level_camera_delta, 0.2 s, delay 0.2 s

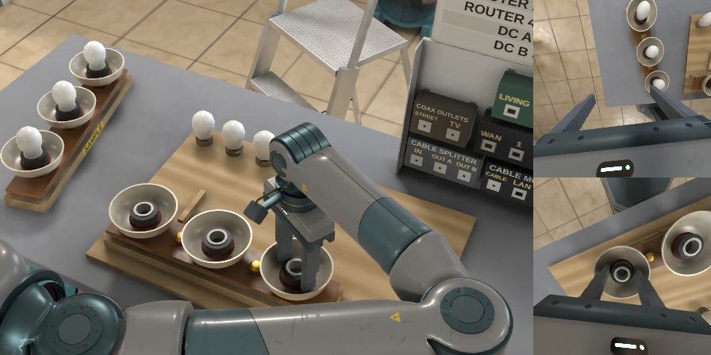R 43 957 769, 0 100 0, -53 0 85, 59. L -590 712 1193, 0 100 0, 90 0 -43, 128. Base. Camera 1917, 0 70 72, 100 1 0

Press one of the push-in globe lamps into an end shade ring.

R500480502500478500500 L500500500 B500500500
